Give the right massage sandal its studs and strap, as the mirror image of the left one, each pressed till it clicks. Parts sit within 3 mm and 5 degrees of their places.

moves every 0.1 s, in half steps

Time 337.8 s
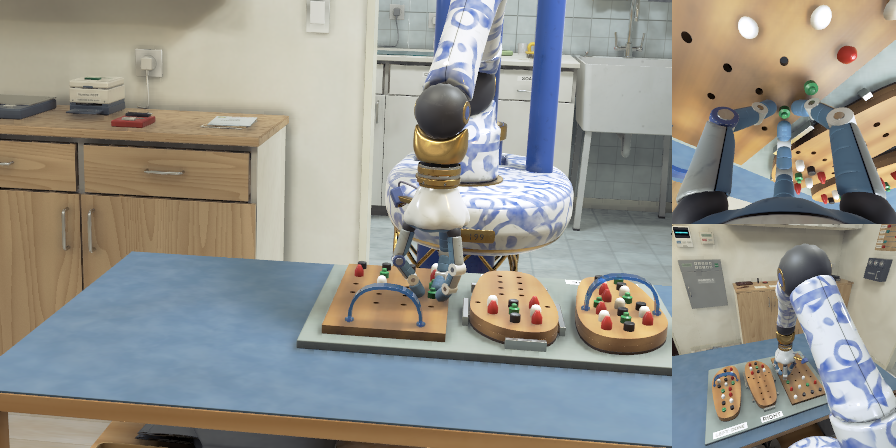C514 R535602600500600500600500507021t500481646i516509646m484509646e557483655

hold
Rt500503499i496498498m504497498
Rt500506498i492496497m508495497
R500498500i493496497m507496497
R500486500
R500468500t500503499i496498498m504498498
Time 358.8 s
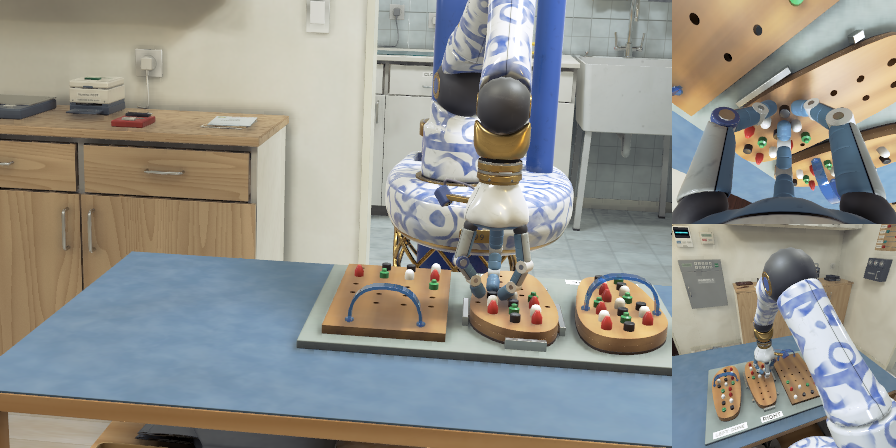C514 R555597592500600500595500532020t500482646i516509646m484509646e564484655

R483468533
R468474558500502500500e492460543
R457484579500506500500
R453494587500510500500
R452500585501512502500
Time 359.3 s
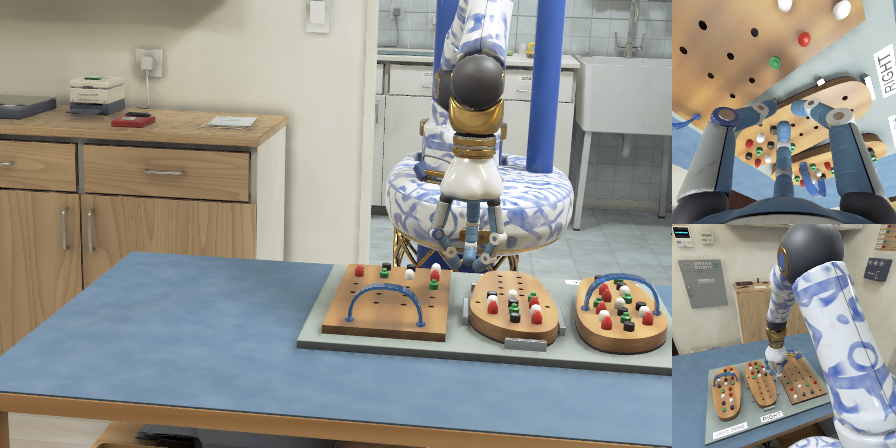C514 R546592607500600499596500528020t500482646i516509646m484509646e561474666

R457500579503512500500
R467506560503512500500
R475512542501512502500
R487514522500508500500
R496512508
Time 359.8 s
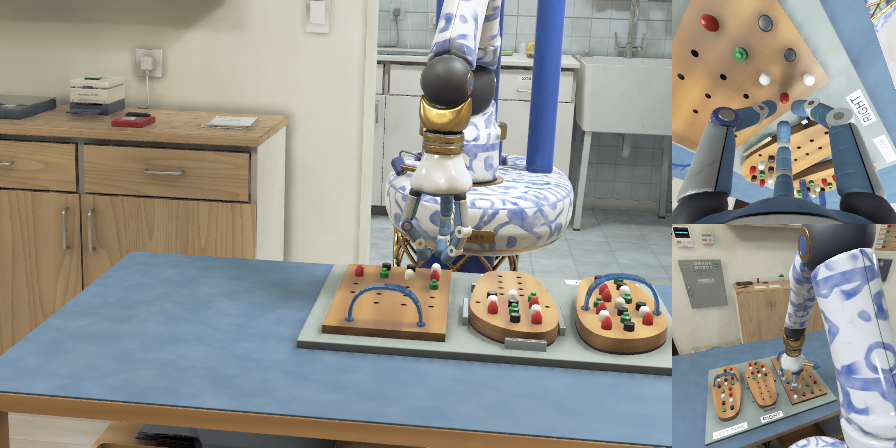C514 R539594621500600499598500518020t500482646i516509646m484509646e557470672

R498510501
R500506500
hold
hold
R500512500
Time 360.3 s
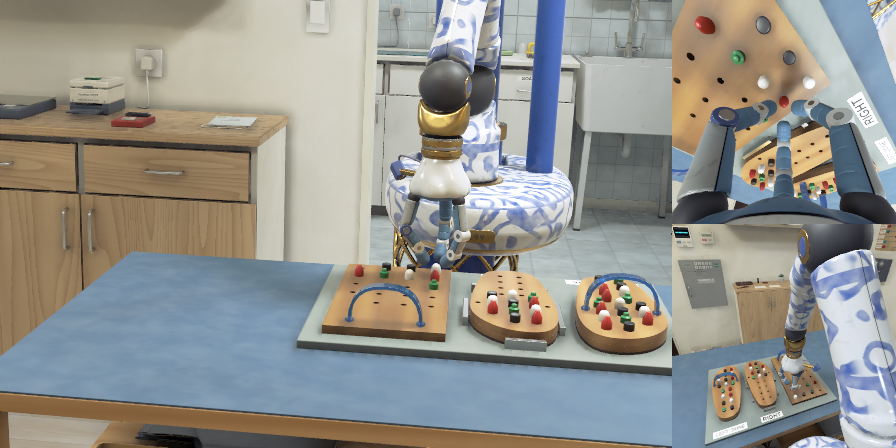C514 R538595621500600500598500518020t500482646i516509646m484509646e557470671

R500524500
R499530498
R500526500
R500518500
R500508500
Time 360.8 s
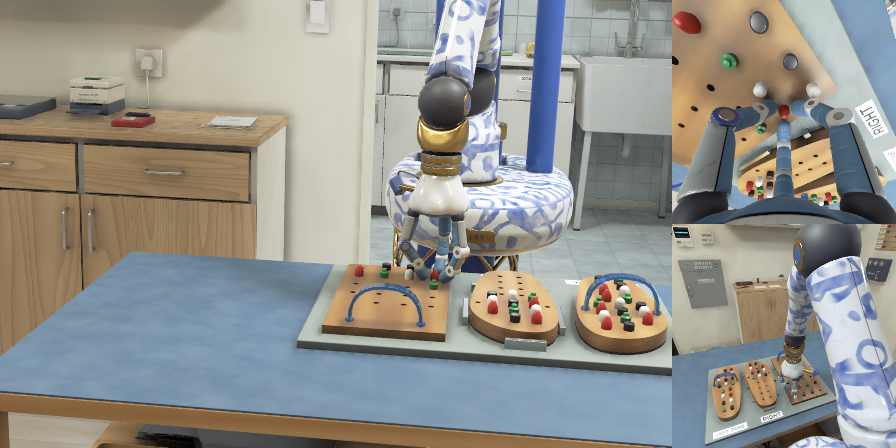C514 R538601621500600500598500518020t500482646i516509646m484509646e556473666

R500504500
Rt500499501i501500501
hold
Rm500501501
Rt500502501i499499501m502500501
Rt500504500i496498500m504498500
Rt500505500m505497500
Rt500506500i496497500m505497500
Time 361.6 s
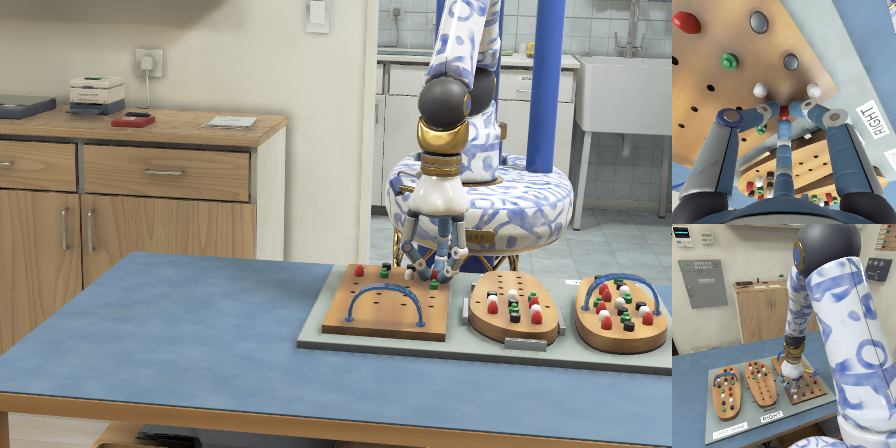C514 R538601621500600499598500518013t500486647i513507646m487507647e556473666

Rt500505500i496498500m504497500
Rt500499500i501500500m505497500
Rt500503498i496497498m504497498
Rt500507496i492495495m508496495
R500502500i490495495
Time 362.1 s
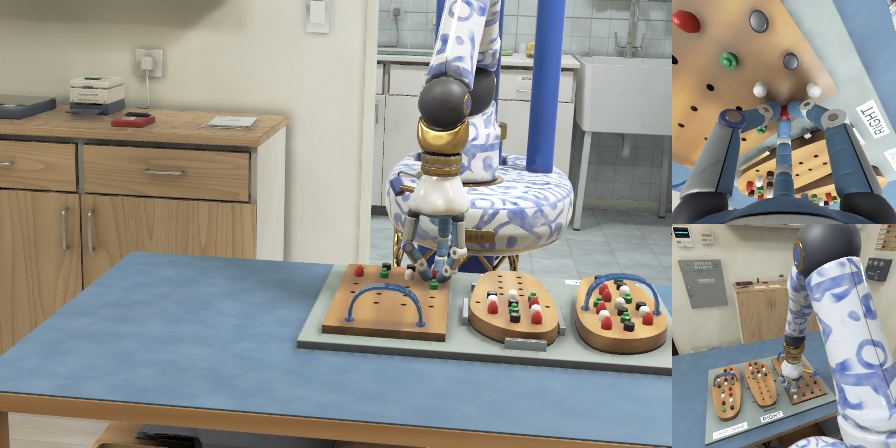C514 R538601621500600499598500518009t500487646i512507646m490506646e556473666

R500494500i491496496
R500480500m507496496
R500460500i492495496
R506446495e517480530
R530454477501496502500e525488518
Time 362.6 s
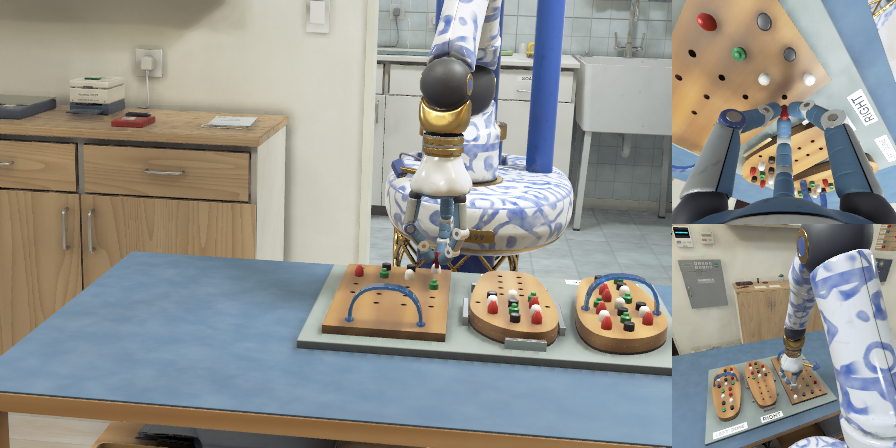C514 R539593620500600499598500518009t500488646i512507646m490506646e558470671

R555468456501492502500e527502498
R570484441500490500500e530514480
R576494435502490499500
R578500434500490500500
R573502438499492498500
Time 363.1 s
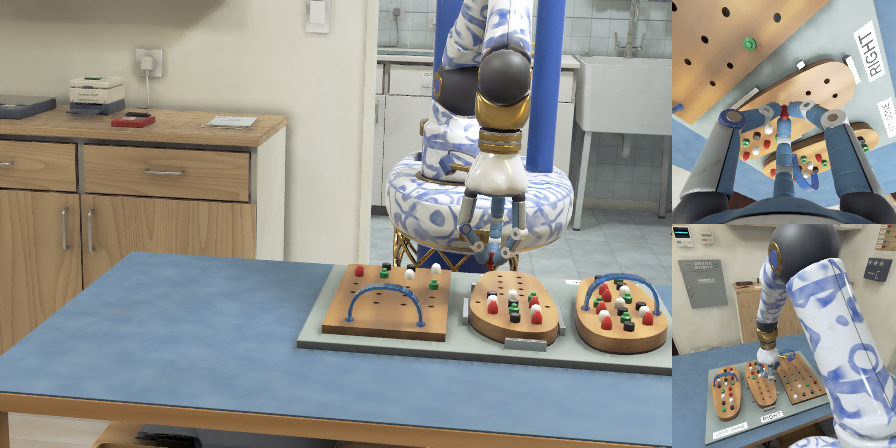C514 R558590604499600500596501526009t500488646i511507646m490506646e566474666

R561506448499492498500
R549510461499492498500
R526512478499494498500
R509512492
R500510500
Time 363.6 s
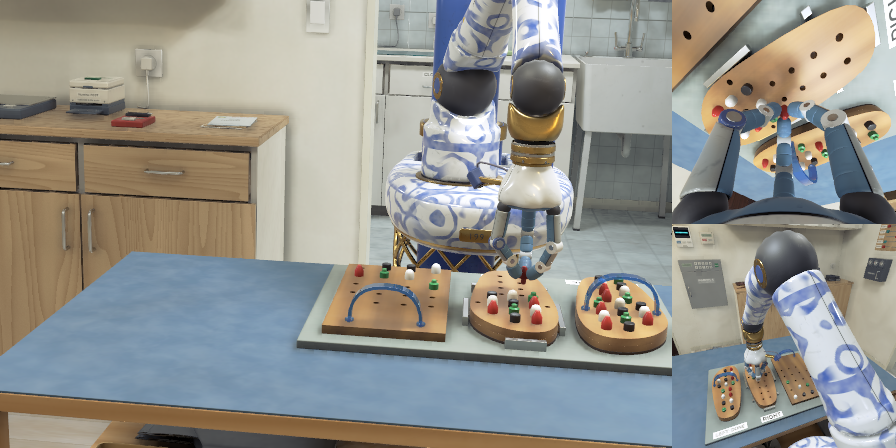C514 R567593598500600500595500531009t500488646i512507646m490506646e570479661

R498506501
hold
hold
hold
R500508500
R498516501
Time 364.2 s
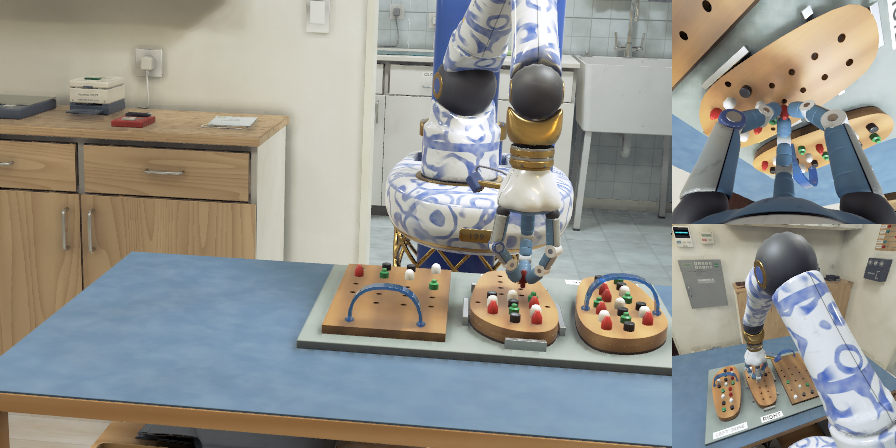C514 R567594598500600500595500531009t500488646i512507646m490506646e569479660

R498518501
R498514501
R498514501
R500512500
R500508500
